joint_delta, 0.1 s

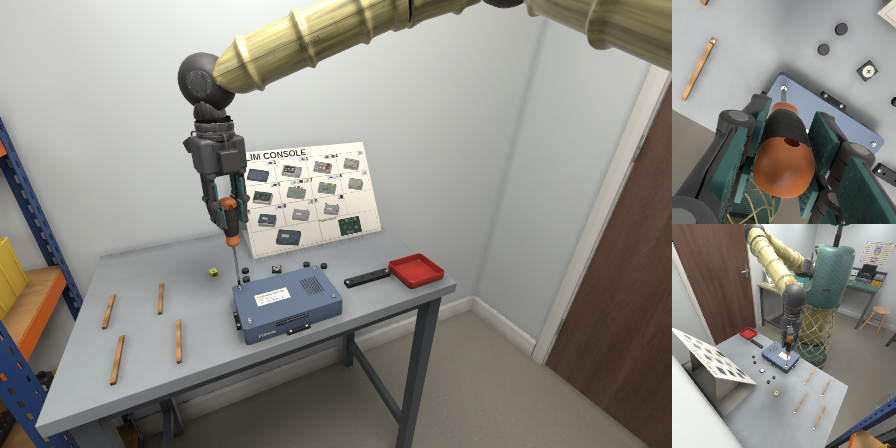R joints 120 31 49 89 117 68 53, 835 -181 224, 0 0 -100, -16 -99 0, 31. Torso joints 664. Base. Camera 329 110 472, 57 -70 -44, -77 -63 1

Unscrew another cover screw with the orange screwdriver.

R539466432502553457738491 B500500500
